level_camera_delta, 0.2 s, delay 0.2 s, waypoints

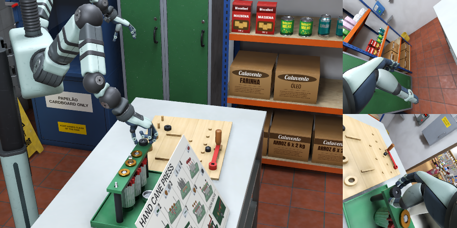R -116 849 1417, 1 100 0, 99 0 13, 36, tips 13 15 105, 20 63 105, 5 64 106, -8 34 56. L -245 767 2239, 0 100 0, -93 0 -36, 81, tips 13 10 103, 18 -89 104, 3 -89 105, -11 -90 102. Base. Camera 1013, -1 47 88, 100 3 0

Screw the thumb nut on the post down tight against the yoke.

R500501498499396501496t500504500i500497500m500496500r500500500 L499499499500500500500 B500500500
